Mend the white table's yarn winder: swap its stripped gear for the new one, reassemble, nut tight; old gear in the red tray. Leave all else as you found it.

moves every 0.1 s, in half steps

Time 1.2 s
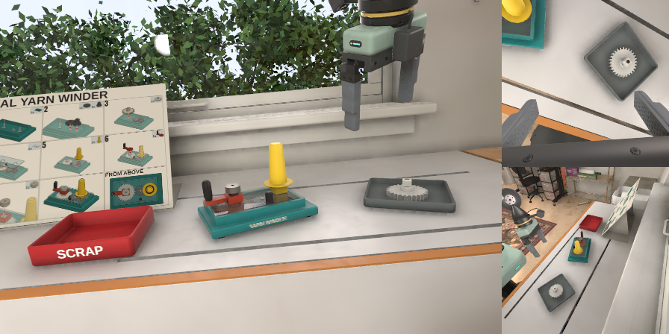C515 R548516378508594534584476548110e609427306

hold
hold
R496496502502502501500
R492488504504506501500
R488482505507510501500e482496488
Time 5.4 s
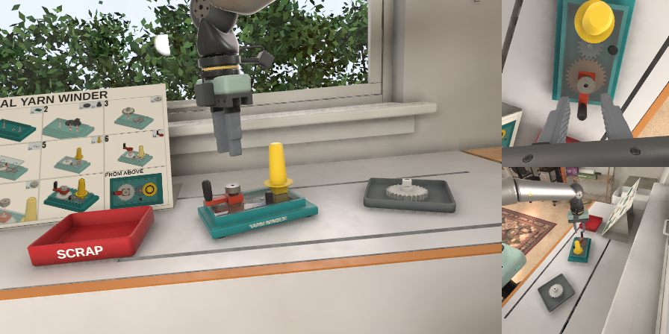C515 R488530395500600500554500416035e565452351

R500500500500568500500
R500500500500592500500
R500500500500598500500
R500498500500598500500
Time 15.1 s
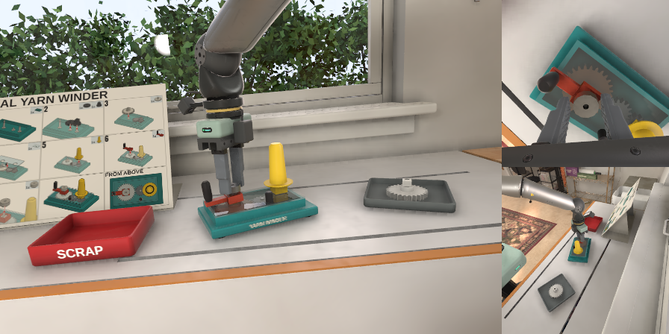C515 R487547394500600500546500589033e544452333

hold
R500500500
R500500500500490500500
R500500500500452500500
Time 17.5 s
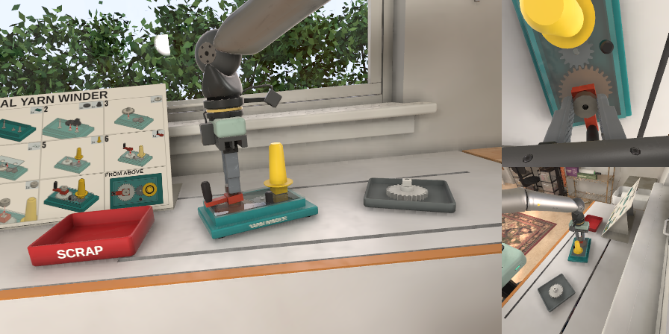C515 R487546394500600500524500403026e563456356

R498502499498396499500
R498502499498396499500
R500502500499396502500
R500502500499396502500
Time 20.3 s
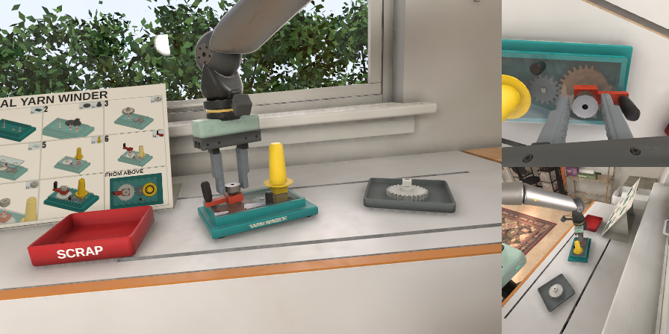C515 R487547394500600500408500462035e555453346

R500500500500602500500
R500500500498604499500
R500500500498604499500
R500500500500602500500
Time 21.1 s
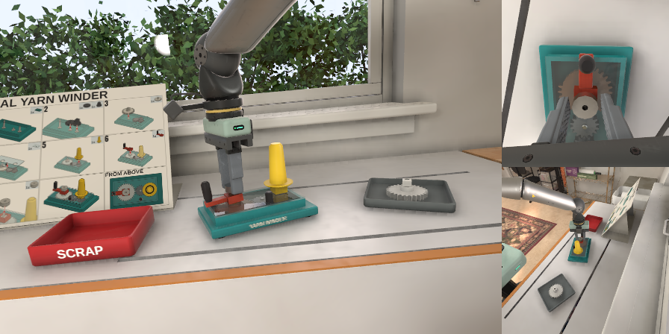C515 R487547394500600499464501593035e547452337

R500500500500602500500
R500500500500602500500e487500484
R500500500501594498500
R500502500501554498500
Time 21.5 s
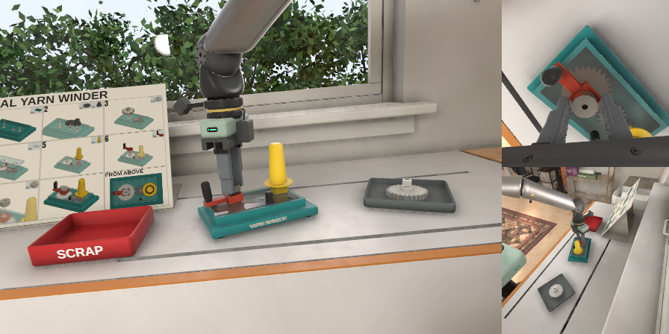C515 R487547394500600499539500592035e544453333

R498500499500516500500
hold
R500500500
R500500500500500500465
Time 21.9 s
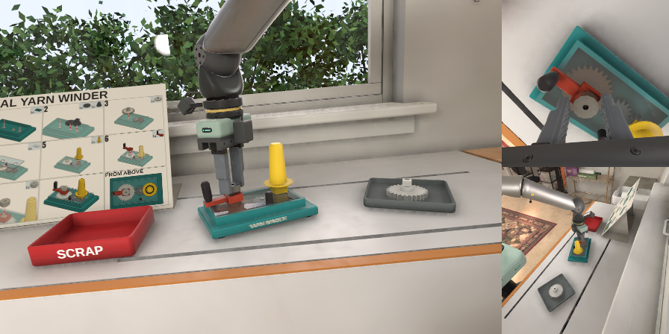C515 R487547394500600499546501589035e543453333

hold
hold
hold
R500500500500488500500
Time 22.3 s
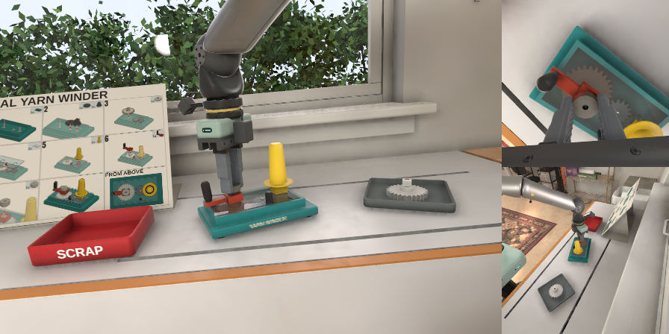C515 R487547394500600499546501589026e543453333

R500500500500450500500
R500500500500414500500
R500500500500400500500
R500500500500396500500
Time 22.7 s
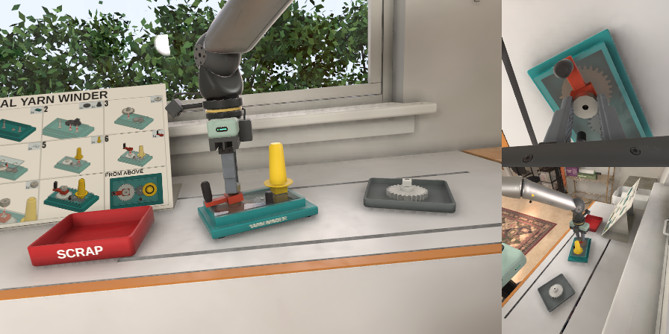C515 R487547394500600500492501600026e546452336

R500500500500396500500
R500500500499396502500
R500500500499396502500
R500500500500396500500
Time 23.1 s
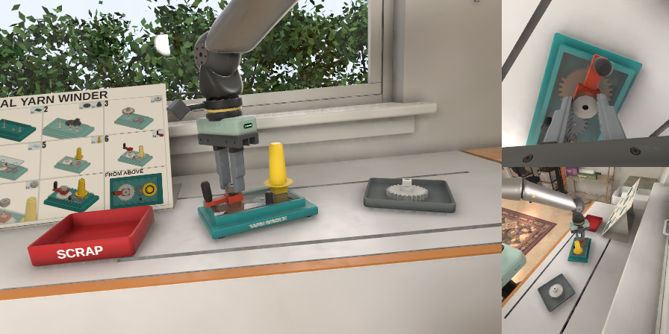C515 R487546394500600500429501571026e550452340

R500502500499398502500
R500502500499398502500
R500502500500396500500
R500502500499396502500
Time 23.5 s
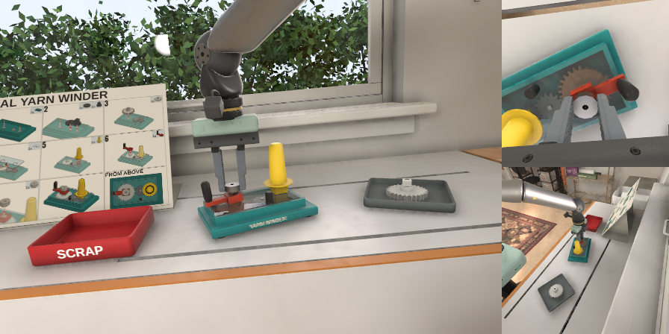C515 R487546394500600500400500499026e554452344

R499502502499396502500
R499502502500396500500e521510528
R499502502499396502500
R499502502499396502500
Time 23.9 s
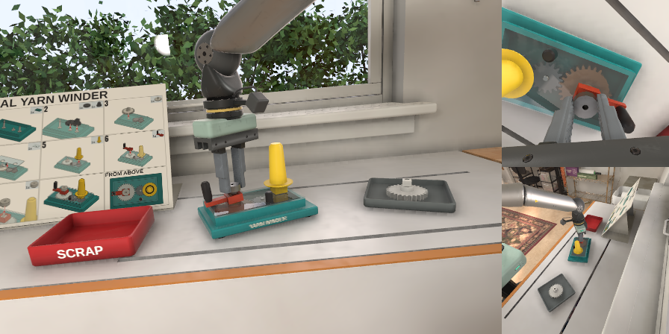C515 R487546394500600500439500421026e558454349

R499502502500396500500
R499502502500398500500
R500502500499398502500
R500502500500396500500
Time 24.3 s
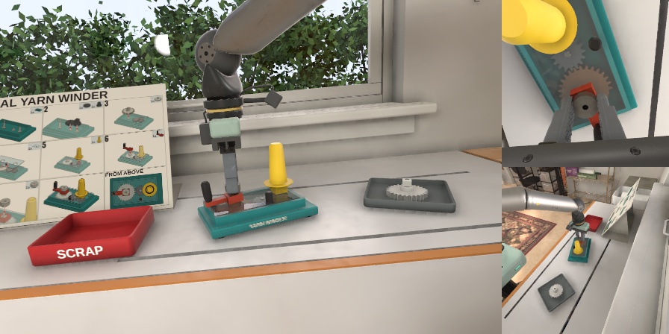C515 R487546394500600500514500401026e562456354

R500502500500396500500
R498502499498396499500
R498502499500396500500
R498502499500396500500
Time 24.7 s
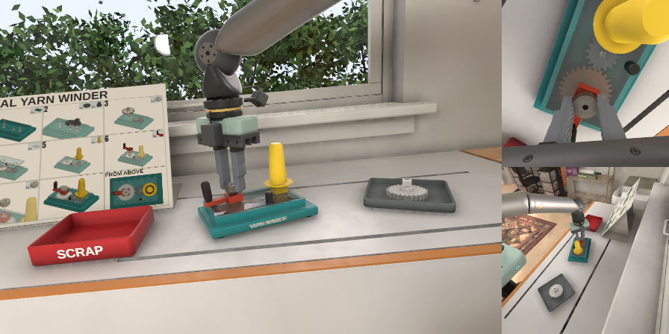C515 R487546394500600500581500442026e566459359

R500502500498396499500
R500502500499408502510e517520527
R500502500500446500509
R500502500498482499500
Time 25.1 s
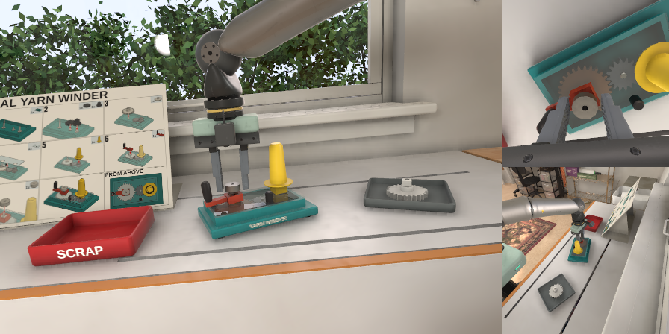C515 R488546395500600500600500499036e569462364

hold
R500502500500512500500
R500500500500550500500
R498500499500586500500
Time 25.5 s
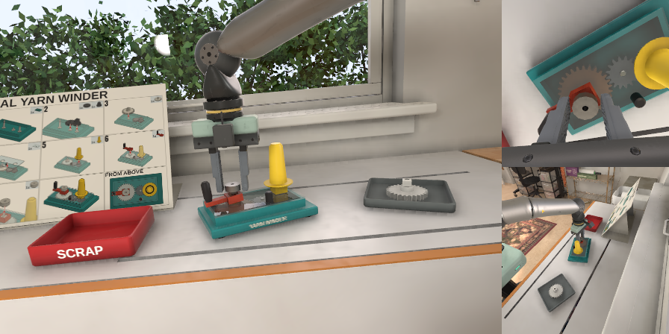C515 R487547394500600499599500486035e568462363

R500500500500602500500
R500500500500604500500
R500500500500604500500
R500498500501604498500
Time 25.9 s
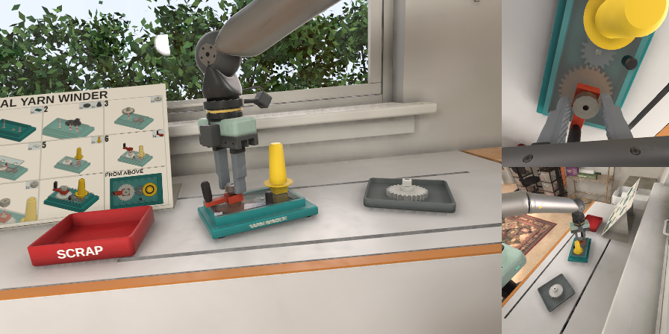C515 R487547394500600499559500419035e564458357

R500498500501604498500
R500500500500604500500
R500500500500604500500e488492483
R500500500500604500500
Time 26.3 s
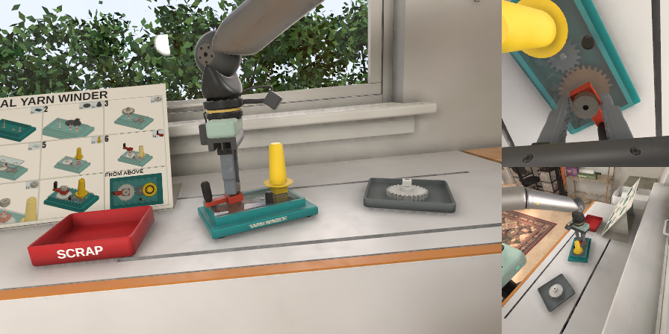C515 R487547394500600500483500402035e560455352

R500500500500602500500
R500500500500602500500
R500500500500604500500
R500500500500604500500
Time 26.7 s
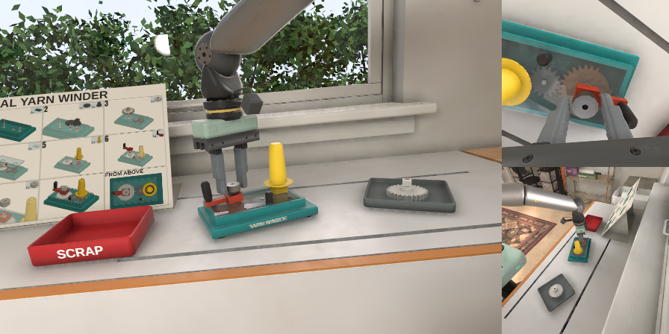C515 R487547394500600500417500444035e557453347

R500500500500604500500
R500500500500604500500
R500500500500604500500
R500500500500602500500
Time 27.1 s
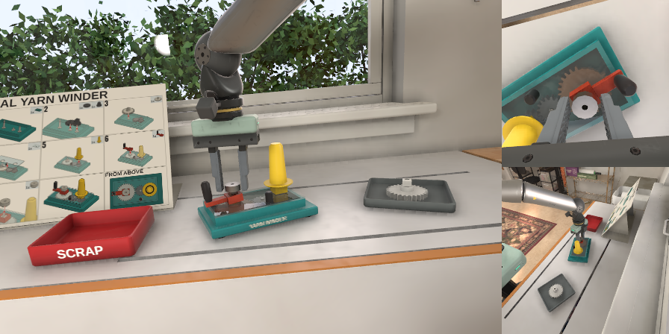C515 R487547394500600500402500521035e552452343

R500500500500602500500
R501500498500604500500
R501500498500604500500
R500500500500604500500
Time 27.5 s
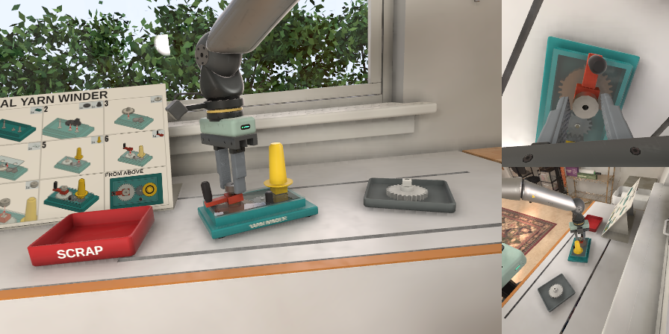C515 R487547394500600500447500585035e549452338

R500500500500604500500
R500500500500594500500
R500500500500554500500
hold
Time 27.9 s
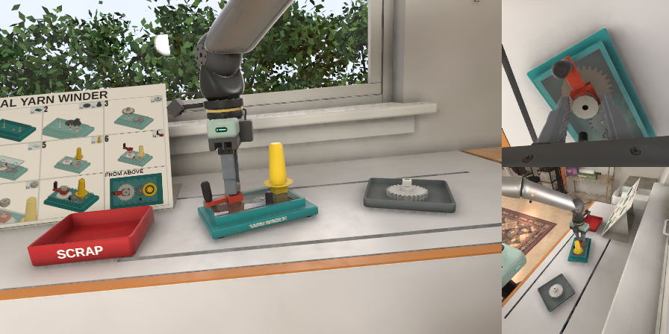C515 R487547394500600500506500600035e545452334

hold
R500500500500500500465
hold
hold
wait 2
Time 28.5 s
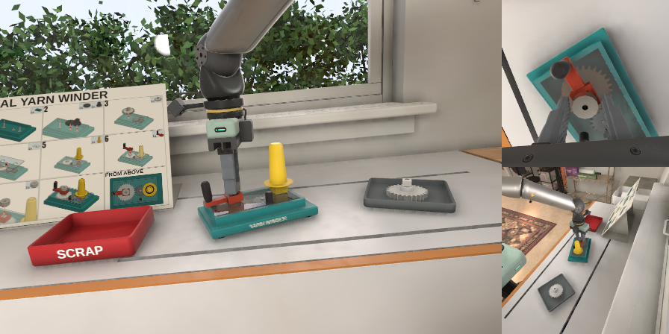C515 R487547394500600500509500600035e545452334

hold
hold
hold
hold
R500500500500472500500
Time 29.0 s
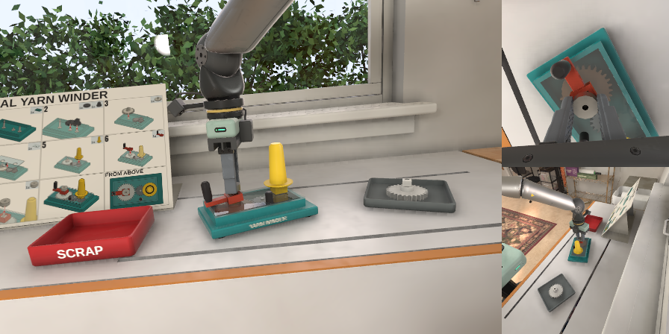C515 R487547394500600500506500600026e545452334

R500500500500428500500
R500500500500404500500
R500500500500398500500
R500500500500396500500
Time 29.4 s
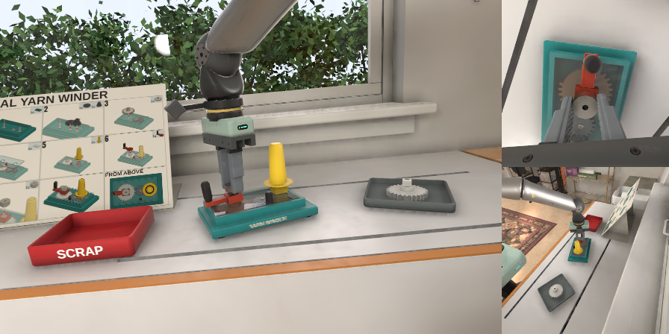C515 R487547394500600500446500584026e548452338

R500500500500396500500
R500500500500396500500
R500500500500396500500e523502526
R500500500500396500500
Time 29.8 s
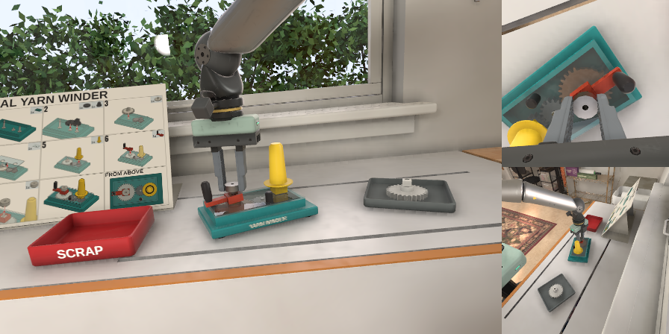C515 R487547394500600500402500519026e553452343

R500500500500396500500
R500500500500396500500
R500500500500398500500
R500500500500398500500
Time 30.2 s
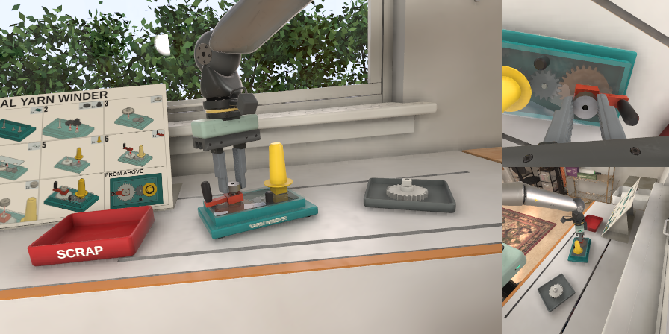C515 R487546394500600500424500435026e557453348

R500500500499396502500
R500502500499396502500
R500502500500396500500
R500502500500396500500
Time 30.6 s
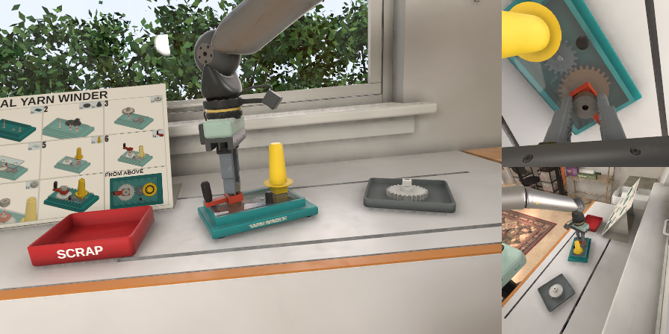C515 R487546394500600500494500400026e560455352

R500502500499396502500
R500502500499396502500
R500502500500396500500
R500502500500398500500
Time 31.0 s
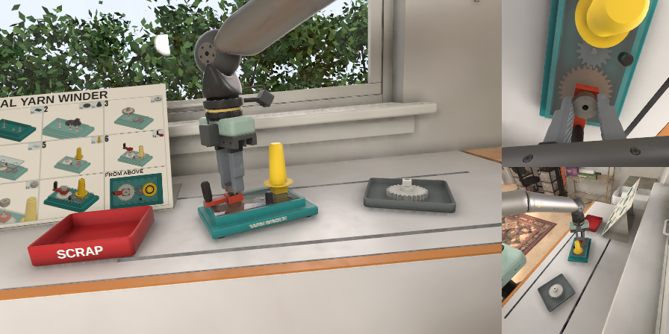C515 R487546394500600500568500426026e564457357

R500502500497396500500e520522529
R500502500498396499500
R500502500500398500510
R500502500500424500509
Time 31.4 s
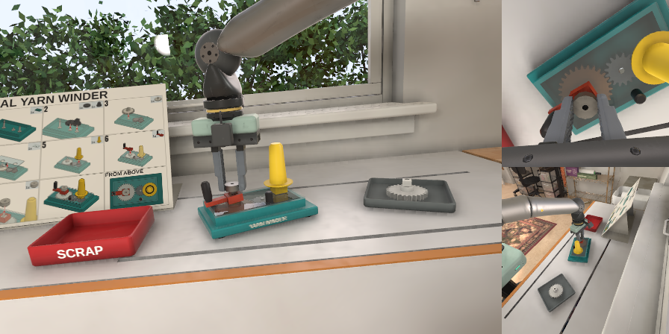C515 R487546394500600500599500487026e568461362

R500502500498466499500
hold
hold
R500500500500528500500
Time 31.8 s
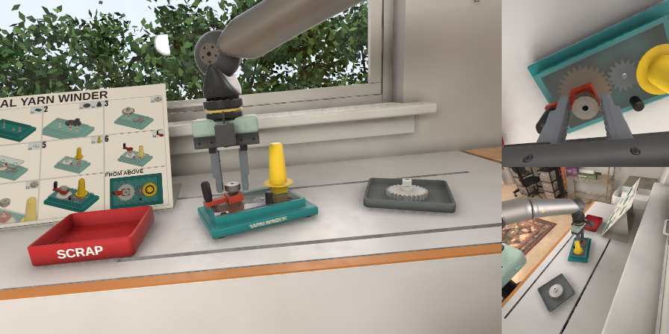C515 R487547394500600499600500499035e568462363

R500500500500572500500
R498500499500598500500
R500500500500604500500
R500498500500602500500
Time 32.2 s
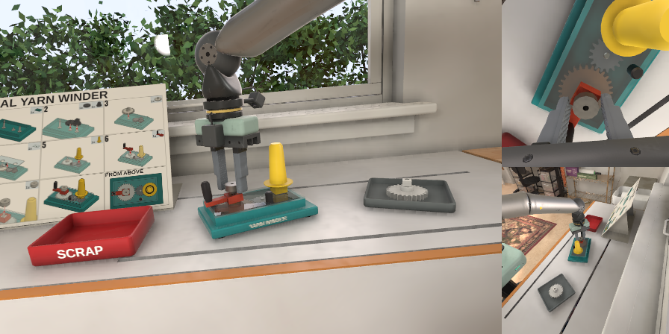C515 R487547394500600499580500440035e565459359

R500500500500604500500e487488481
R500500500501604498500
R500500500500604500500
R500498500500604500500
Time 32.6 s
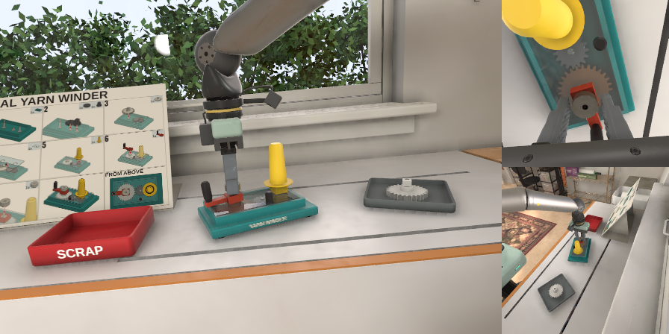C515 R487547394500600500503500400035e562456354

R502500501500604500500
R500500500500602500500
R500500500500604500500
R500500500498604499500
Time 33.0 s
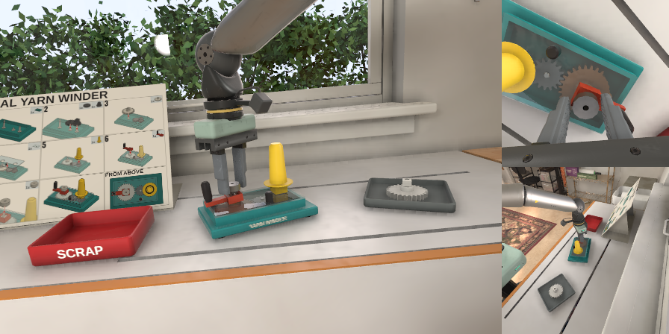C515 R487547394500600500430500429035e558454349

R498500499500602500500
R500500500500604500500
R500500500500604500500
R500500500500604500500
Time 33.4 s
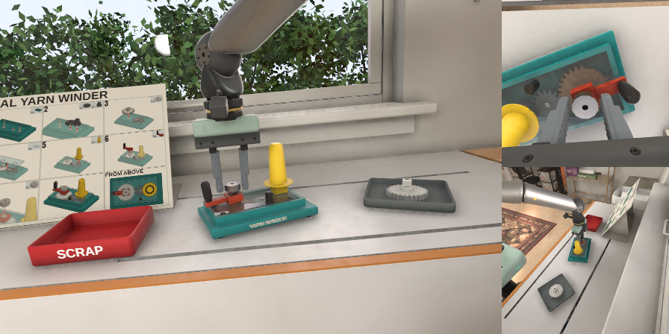C515 R487547394500600500400500491035e554453344

R500500500500602500500
R500500500500604500500
R500500500500604500500
R501500498498604499500
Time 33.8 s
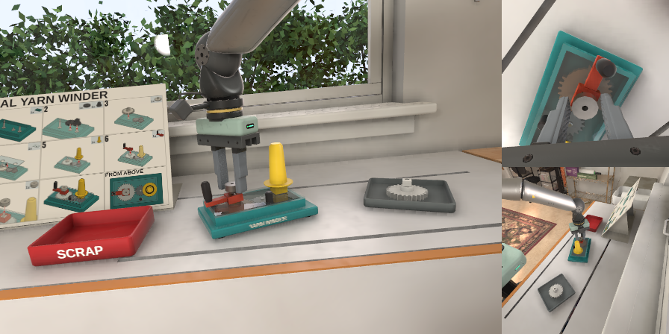C515 R487547394500600500431500573035e550452339

R500500500498604499500
R500500500501602498500e486500486
R500500500501602498500
R500500500500576500500
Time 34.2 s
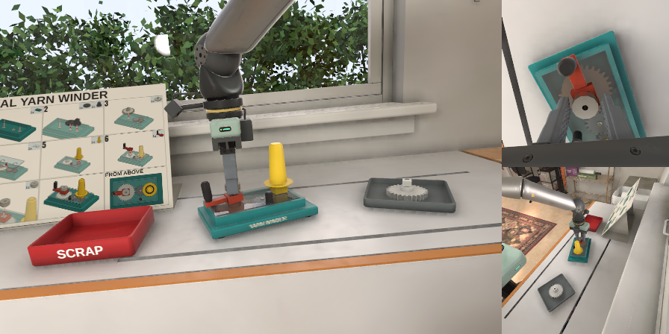C515 R487547394500600499501501600035e546452336

R498500499500534500500
hold
hold
R500500500500498500465
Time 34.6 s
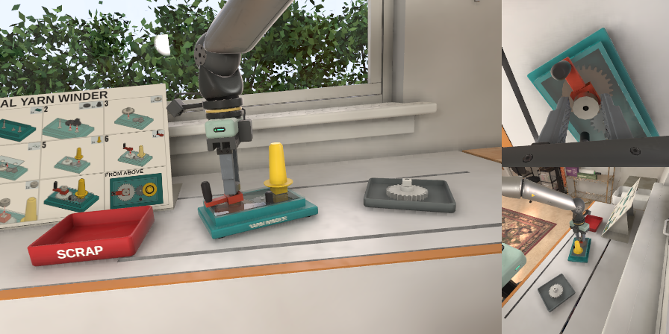C515 R487547394500600499509501600030e545452335

hold
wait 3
R500496500
R500494500500490500500
R500494500502452501500
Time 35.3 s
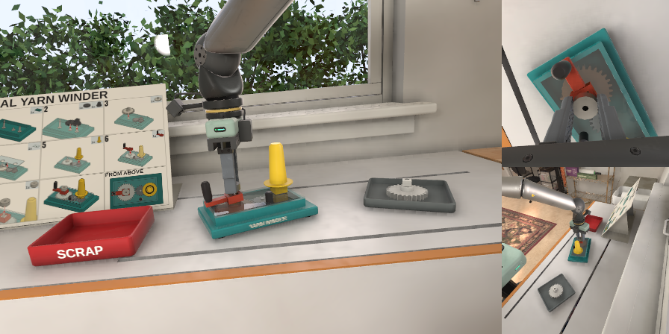C515 R487547394500600499505501600026e546452335

R500494500500414500500
R500494500500398500500
R500494500500398503500
R500494500499398502500
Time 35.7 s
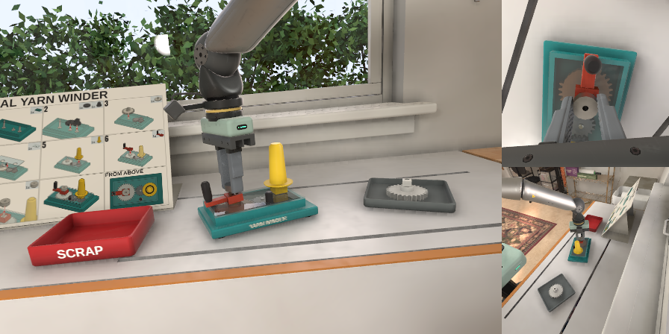C515 R487547394500600500446501584026e549452339

R500494500500396500500
R500494500500396500500
R500494500499398502500
R499494502499398502500
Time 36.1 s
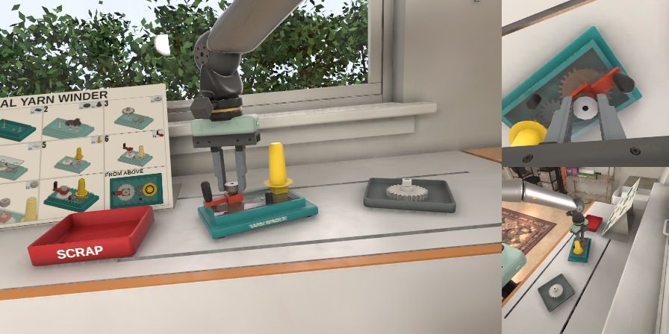C515 R487546394500600500401500511026e553452343

R499496502500396500500
R499496502499396502500
R499496502499398502500
R499496502499398502500
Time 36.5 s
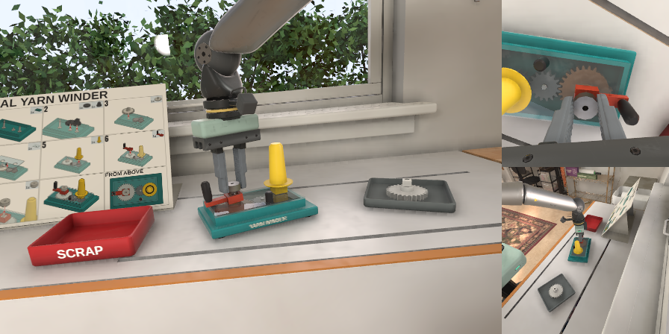C515 R487546394500600500423500436026e557453348

R499496502499398502500
R499496502499396502500
R499496502499396502500
R499496502499398502500
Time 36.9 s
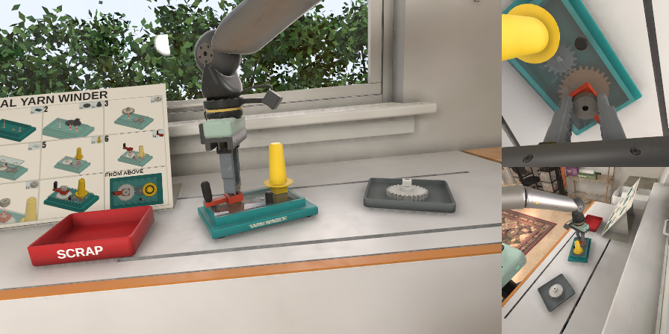C515 R488546394500600500482500402026e561455352

R497496500499398502500e521514528
R498496499499396502500
R498496499499396502500
R498496499500398500500
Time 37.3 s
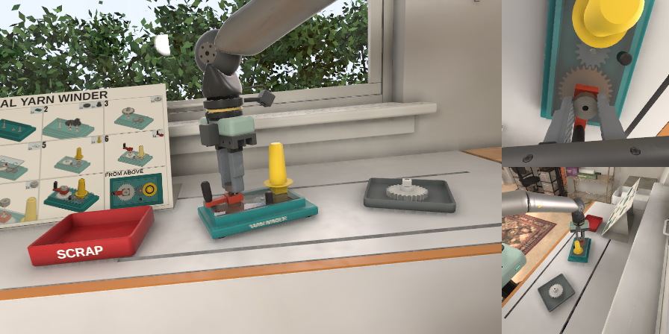C515 R487546394500600500565500424026e565458358

R498496499500396500500
R498496499499396502500
R498496499499398502500
R498496499500398500500
